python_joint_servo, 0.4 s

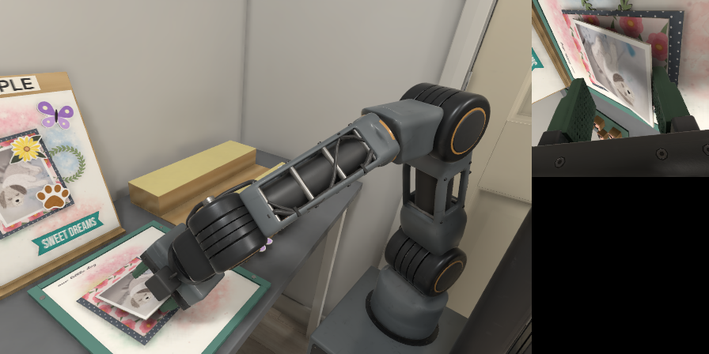R joints -69 14 102 -43 48 -10, 330 431 50, 61 16 -78, -75 -19 -63, 54. Torso joints 192. Base. Camera 6 596 416, 57 -69 -45, -74 -66 8
arm.servo_j([-1.201, 0.241, 1.772, -0.756, 0.842, -0.181])
arm.gripper.move(0.054)
torso.move(0.192)
base.move(0.000, 0.000, 0.000)

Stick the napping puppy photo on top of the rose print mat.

arm.servo_j([-1.110, 0.328, 1.613, -0.378, 0.961, -0.529])
